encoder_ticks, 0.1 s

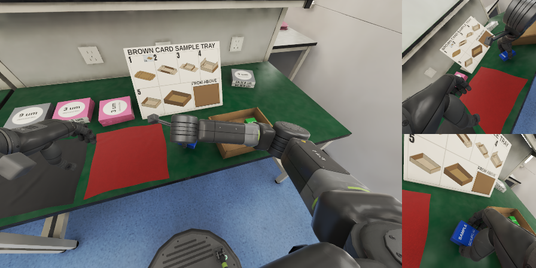R joints 69 27 -73 112 28 -109 105, 501 -100 47, 6 8 -100, 82 -57 0, 45, tips 15 16 125, 21 76 126, 4 76 125, -13 76 121, -28 71 109. L joints 52 53 -23 135 64 -91 29, 427 196 192, 9 -5 -100, -88 47 -10, 59, tips 15 -10 124, 21 -84 125, 4 -84 125, -13 -84 121, -28 -87 109. Torso joints 190. Base. Head -17 43. Camera 147 -24 536, 59 -22 -78, -29 -95 5
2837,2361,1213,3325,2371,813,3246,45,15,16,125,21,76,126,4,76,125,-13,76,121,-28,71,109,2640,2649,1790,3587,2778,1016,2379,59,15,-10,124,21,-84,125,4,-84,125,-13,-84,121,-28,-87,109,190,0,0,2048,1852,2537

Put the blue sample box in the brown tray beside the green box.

2866,2384,1234,3358,2410,815,3201,30,15,31,123,21,67,124,4,71,124,-13,74,121,-28,71,109,2642,2649,1790,3587,2779,1015,2379,59,15,-10,124,21,-84,125,4,-84,125,-12,-84,121,-28,-86,109,189,0,0,2048,1851,2537
